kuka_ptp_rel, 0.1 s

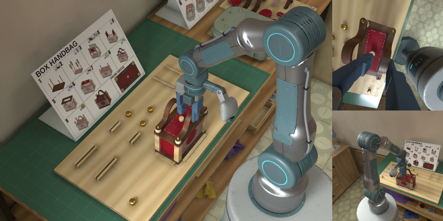R joints 0 5 134 -1 42 -98, 377 -1 195, -2 -1 -100, -99 -16 2, 36. Torso joints 176. Camera -260 774 1404, 45 -46 -76, -71 -70 0

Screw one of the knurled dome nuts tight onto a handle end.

PTP_REL {A1 0.00, A2 -0.86, A3 -0.18, A4 0.02, A5 1.03, A6 -0.02}
